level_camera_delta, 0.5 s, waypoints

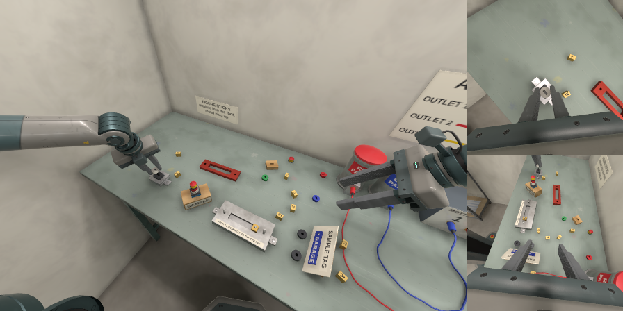R 285 384 258, -50 82 28, 49 0 87, 69. L -310 520 460, 0 95 31, 86 -16 48, 26. Base. Head 8 44. Camera 1435, 0 70 72, 100 0 0

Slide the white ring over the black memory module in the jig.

R500500500 L503507500499500513474 B500500500 E501500
